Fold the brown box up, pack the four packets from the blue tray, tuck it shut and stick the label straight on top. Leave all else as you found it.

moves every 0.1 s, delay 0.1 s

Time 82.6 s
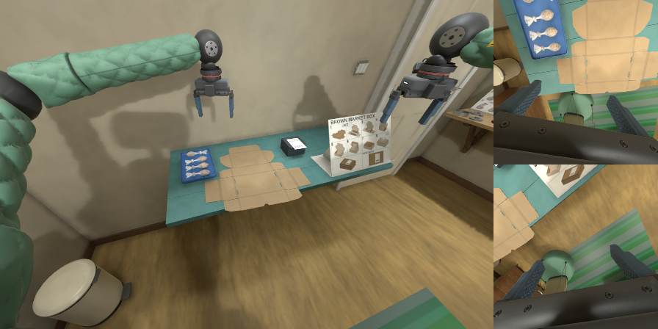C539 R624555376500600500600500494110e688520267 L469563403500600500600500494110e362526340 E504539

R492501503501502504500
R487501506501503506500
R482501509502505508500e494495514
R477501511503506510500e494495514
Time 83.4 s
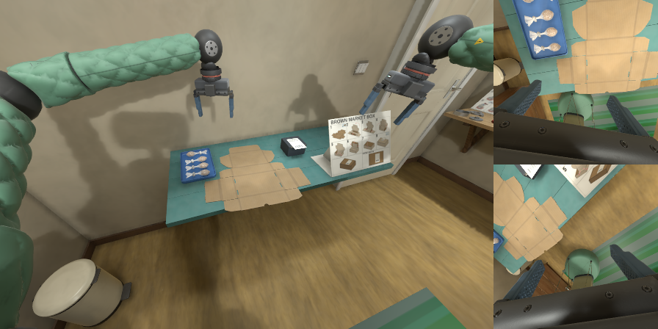C539 R607555384477597506595524481110e686518272 L469563403500600500600500494110e362526340 E504539

R455490521501514521500e490496522
R452486523499515524500e489496524
R452483525497517526500e489498525
R452479527496519527500e488498526
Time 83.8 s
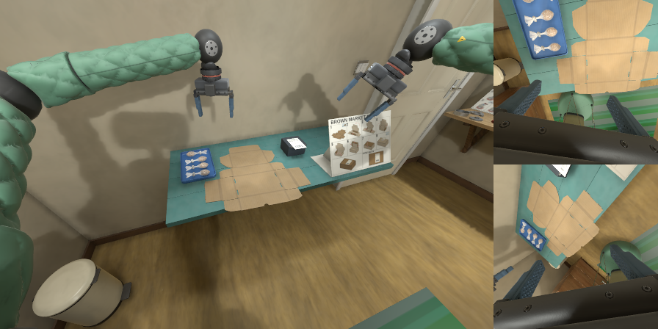C539 R587550393450586513578551463110e683517279 L469563403500600500600500494110e362526340 E504539

R453476529494520528500e487499527
R455473531492521530500e486500528
R460471533490521531500e486501527
R464469536488522533500e485501528
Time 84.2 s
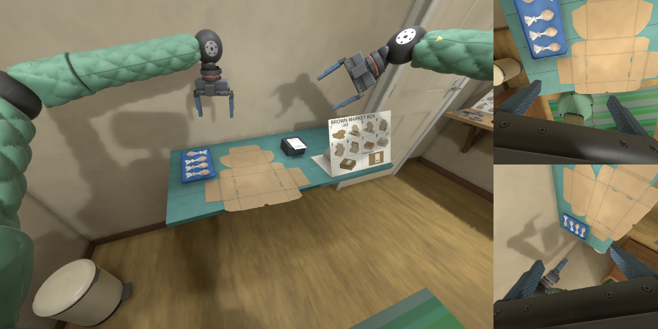C539 R566540406425562524537569438110e679516287 L469563403500600500600500494110e362526340 E504539

R470469538486523533500e485503529
R476470540484523533500e484503529
R483475540483523533500
R488479542481523533500
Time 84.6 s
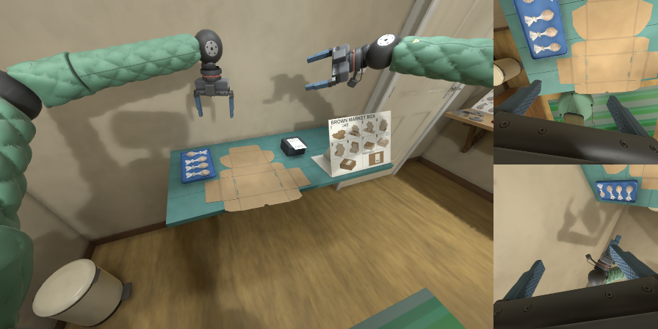C539 R551525426414526544474553419110e672516298 L469563403500600500600500494110e362526340 E504539

R495483542481522532500
R500488541481522531500
R504495540480522531500
R508500537481521530500
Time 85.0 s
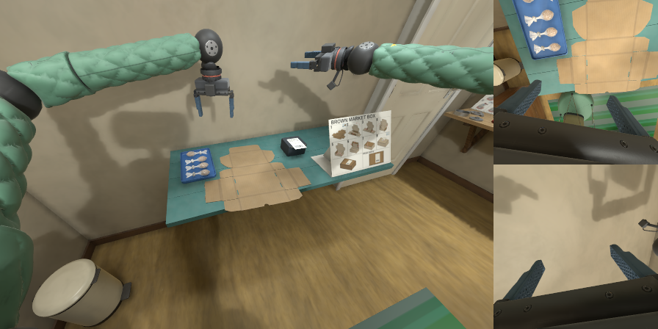C539 R548519442424507564437511423110e668517305 L469563403500600500600500494110e362526340 E504539

R511507534481521529500
R512512531482520527500e482511526
R512515527483519525500e482513526
R513519522484518523500
